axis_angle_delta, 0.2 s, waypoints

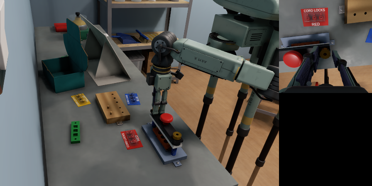R 561 105 114, -1 0 -100, -10 -100 0, 36. Base. Camera 920 764 611, -34 -79 -51, -93 35 7

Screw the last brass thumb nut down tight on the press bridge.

position: -1.0 -0.2 5.9; rotation: 0.02 -0.20 0.98 0.2; gripper: 6.0
base: 0.0 0.0 0.0
